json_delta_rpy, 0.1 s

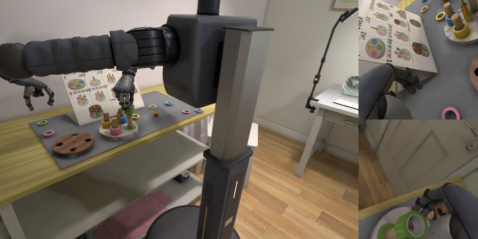R 347 148 147, 0 0 -100, -63 77 0, 41, tips 15 19 124, 24 74 125, 6 74 125, -10 41 58, -22 42 52. L 530 460 162, 0 0 -100, -26 97 0, 59, tips 15 -10 125, 24 -84 125, 7 -84 126, -10 -40 66, -21 -39 60. Base. Camera -491 569 550, 67 -59 -45, -64 -77 4

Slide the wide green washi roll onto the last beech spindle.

{"right": {"position": {"x": 0.0, "y": 0.0, "z": -5.5}, "grip": 0.27}, "left": {"grip": 0.62}}
